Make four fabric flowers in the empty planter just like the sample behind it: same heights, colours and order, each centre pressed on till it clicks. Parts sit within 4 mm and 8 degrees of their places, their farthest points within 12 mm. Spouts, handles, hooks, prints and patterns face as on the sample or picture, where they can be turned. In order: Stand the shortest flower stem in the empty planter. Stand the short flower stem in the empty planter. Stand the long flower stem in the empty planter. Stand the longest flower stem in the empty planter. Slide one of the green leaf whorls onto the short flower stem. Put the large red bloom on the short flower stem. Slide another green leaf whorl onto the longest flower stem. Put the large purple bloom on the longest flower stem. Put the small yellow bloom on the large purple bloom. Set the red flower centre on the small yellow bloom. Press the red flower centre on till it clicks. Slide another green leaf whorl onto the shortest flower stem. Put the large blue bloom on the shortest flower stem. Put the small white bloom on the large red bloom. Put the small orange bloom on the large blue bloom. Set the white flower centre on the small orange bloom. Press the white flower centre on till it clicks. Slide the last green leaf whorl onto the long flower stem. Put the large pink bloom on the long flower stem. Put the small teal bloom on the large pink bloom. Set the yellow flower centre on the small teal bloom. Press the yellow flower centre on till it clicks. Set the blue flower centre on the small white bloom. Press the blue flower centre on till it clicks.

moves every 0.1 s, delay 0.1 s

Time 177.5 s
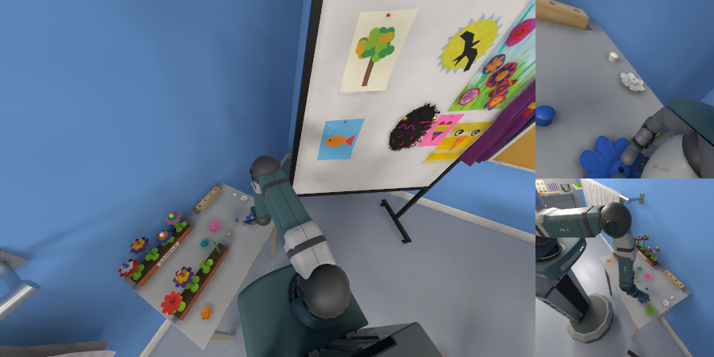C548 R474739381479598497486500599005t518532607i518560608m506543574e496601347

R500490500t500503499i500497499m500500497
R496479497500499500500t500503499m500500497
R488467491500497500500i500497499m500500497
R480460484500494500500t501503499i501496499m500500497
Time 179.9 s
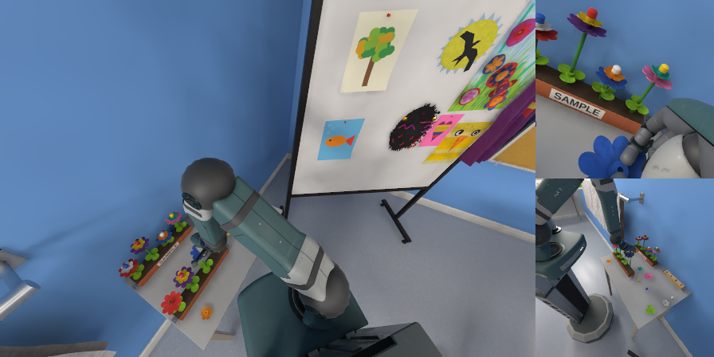C548 R422701320486598485428500569004t518533606i519559608m507545564e470564302

R500500500
hold
R501500497
R503501493500499499500
R506502488499498498500
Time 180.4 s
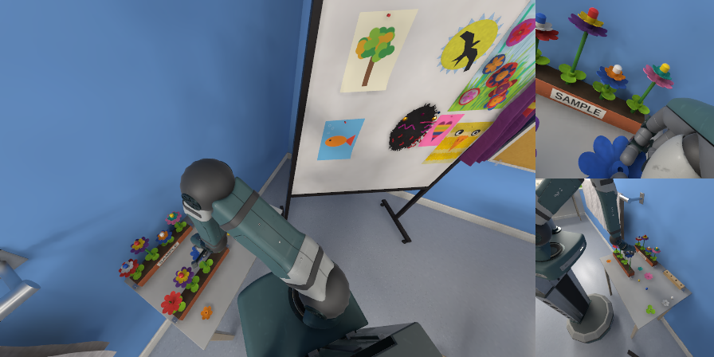C548 R422701320485598485428500569004t518533606i519559608m507545564e470564302

R508504483498497495500
R508505482497497494500
R505506487498498496500
R503506493499499498500
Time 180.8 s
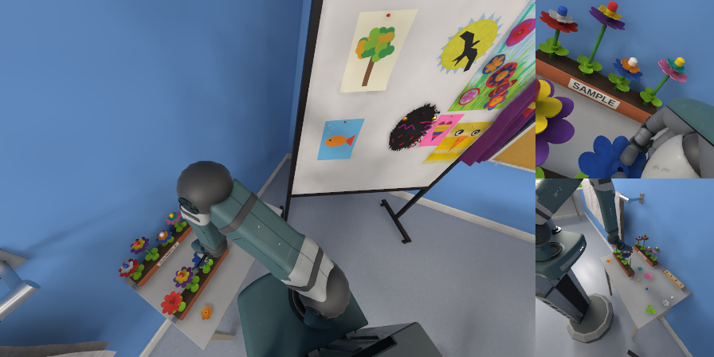C548 R425703313492598482425506566004t518533606i519559608m507545564e469564300

R501505497
R500504499
R500504500
R500506500
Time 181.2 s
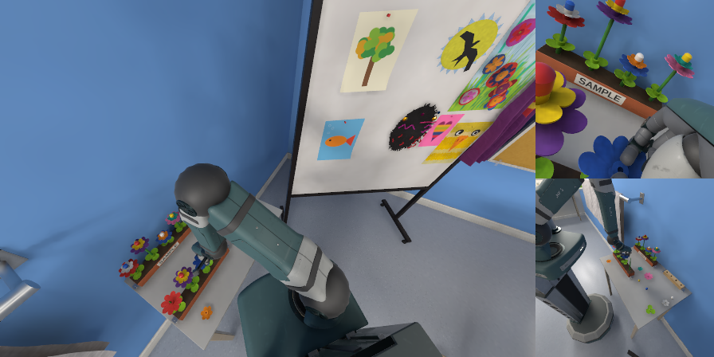C548 R426705312493598481425508566004t518533606i519559608m507545564e468565299

R500508500t501502499i500496497
R500511500
R500514500
R500515500
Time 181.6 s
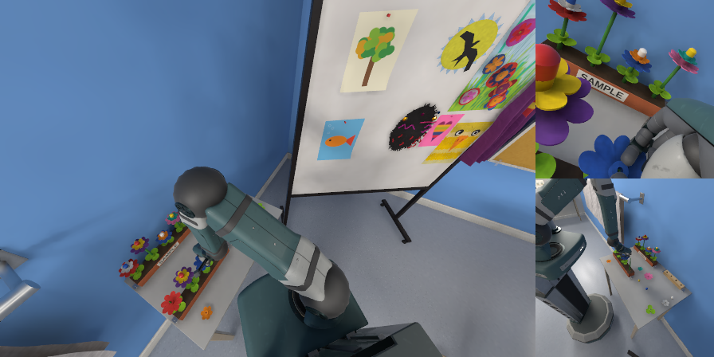C548 R426709312493598481425508566004t518533607i518559607m507545564e466568300

R501513500
R500509500
hold
hold
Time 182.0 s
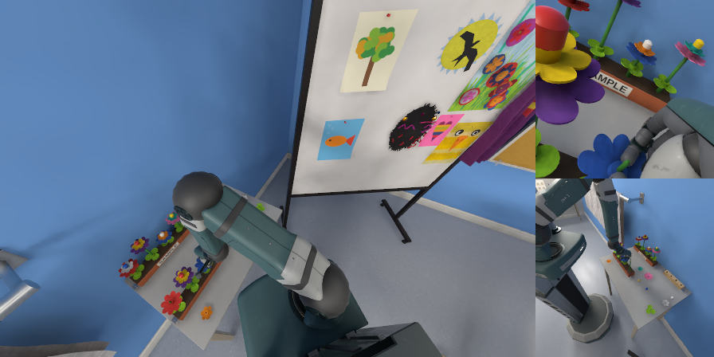C548 R426713312493598481425507566004t519532607i518559607m507545564e463573301

hold
Ri500497499
Rt500501500i500499500
Rt500499500i500501500
Rt500496500i500503500
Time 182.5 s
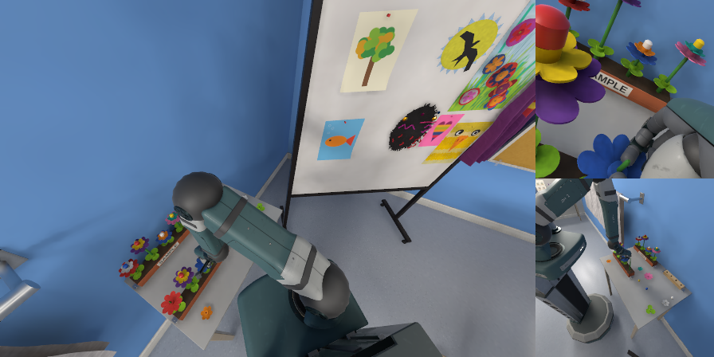C548 R426713312493598481425507566004t519532607i518559607m507545564e463573302

Rt500495500i499505500
Ri499506500m500499502
Rt499499500m500499506
Rm500500506
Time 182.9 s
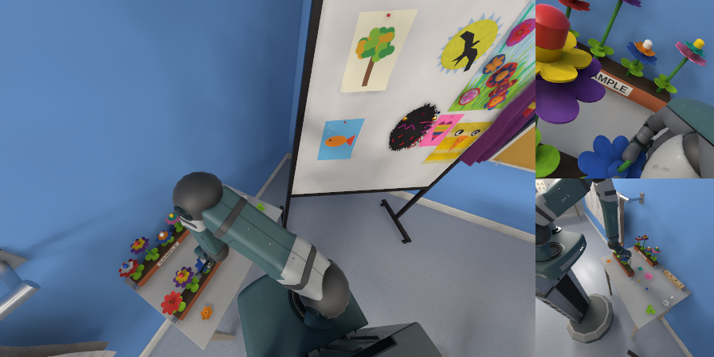C548 R426713312493598481425508566011t519528607i518563607m507544564e463573302

R500498500m500500506
R501492501m500500505
R502484503
R505471508500502500500
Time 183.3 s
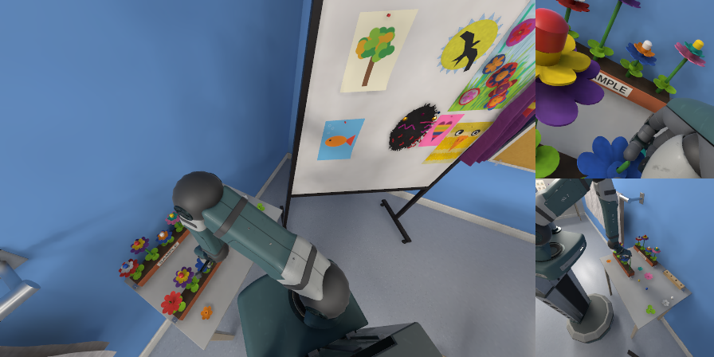C548 R426712312493598481425508566011t518528607i517565607m507544572e464572301

R508461515500505500500
R515460526500508500500
R521468536500511500500
R524480544500513500500
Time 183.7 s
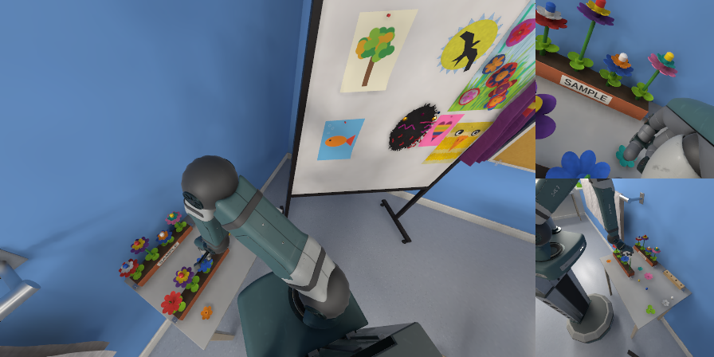C548 R429699318492598482429507570011t518528607i517565607m507543574e473560301

R525491549501514501500
R524500551501513501500
R524506553501513501500
R523511553501513500500
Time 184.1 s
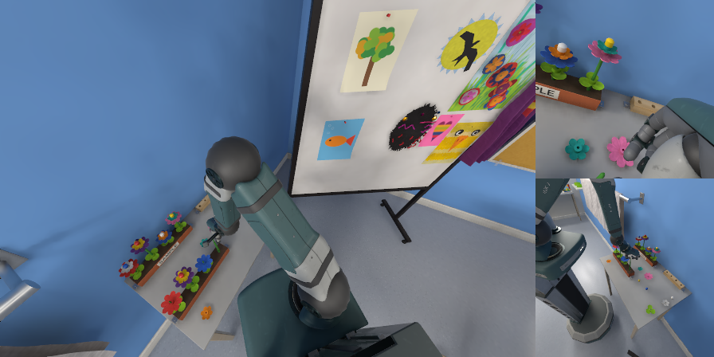C548 R438693337487598484444506582011t518528607i517565607m507543574e483556308

R522514553501512501500
R521517552502511501500
R520519552502511501500
R518521551502510501500
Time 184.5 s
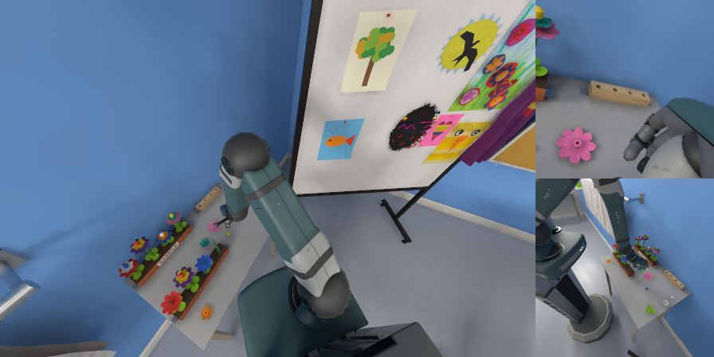C548 R446699358484598488459505591011t518528607i517565607m507543574e486562320

R517522551502509501500
R516524550502508501500
R515525549502508501500
R513527549501507501500
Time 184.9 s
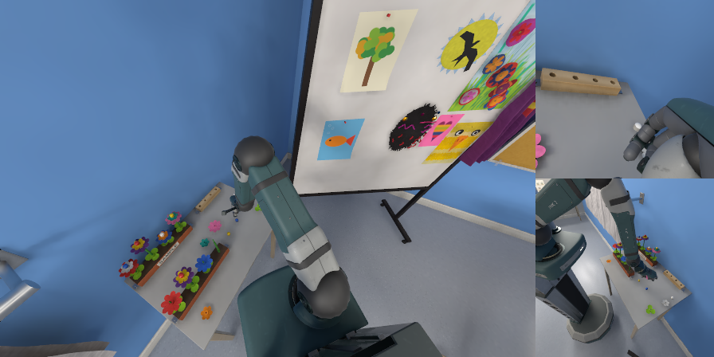C548 R452708378481598492471502596011t518528607i517565607m507543574e490573332

R512528548501506500500
R511529548501506500500
R510529547502506501500
R508530545502505501500
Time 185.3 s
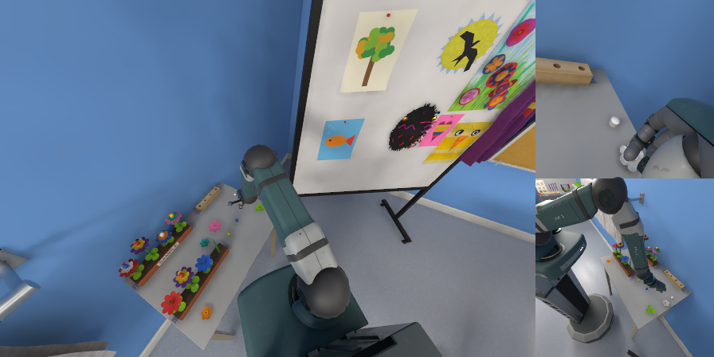C548 R457719398480598494480502598011t518528607i517565607m507543574e493587341

R506530541501504500500
R504525530
R503518518501501500500
R502509508
